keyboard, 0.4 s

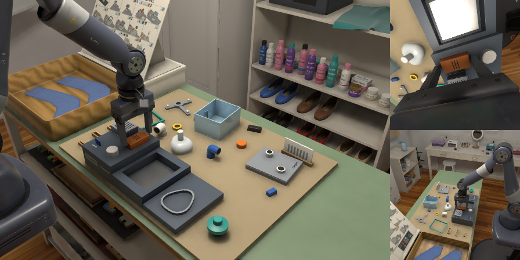R -173 607 888, -1 100 0, -70 0 -71, 77. Base. Camera 716, -1 56 83, 100 2 0

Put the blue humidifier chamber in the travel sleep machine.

> d47 r25 w35 e16 z33
